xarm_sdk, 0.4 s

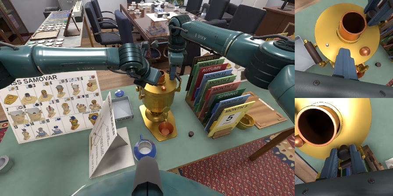R 617 -111 258, 1 0 -100, 100 -4 1, 23. L 545 -15 273, 53 -29 -79, -48 -88 0, 0. Base. Head 0 45. Camera 111 0 612, 71 0 -70, 0 -100 0
right.set_servo_cartesian([617.2, -110.8, 258.5, 179.7, -0.1, 87.8])
right.set_gripper_position(180)
left.set_servo_cartesian([545.5, -15.4, 273.4, -179.8, -37.5, -29.0])
left.set_gripper_position(0)
base.move(0.0, 0.0, 0.0)
head.move(0.0, 44.7)

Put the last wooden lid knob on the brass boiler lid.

right.set_servo_cartesian([617.7, -111.4, 257.1, 179.7, 0.0, 90.3])
right.set_gripper_position(296)
left.set_servo_cartesian([545.6, -15.6, 273.2, -179.8, -37.5, -29.0])
head.move(0.2, 44.7)
